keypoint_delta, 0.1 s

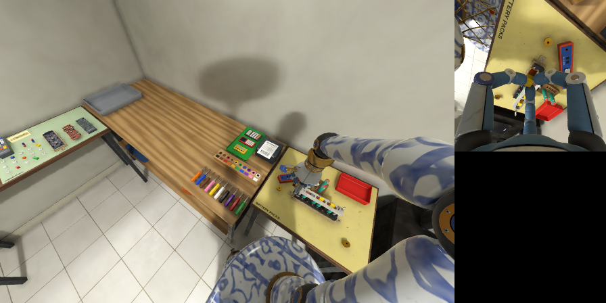R 290 572 286, 1 100 0, 61 -1 80, 12, tips 0 -14 132, 12 7 132, -12 7 132. Base. Camera 1504, 0 77 63, 100 0 0

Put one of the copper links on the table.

R466536500505499509491499490t500508495i490494493m508495494 B500500500
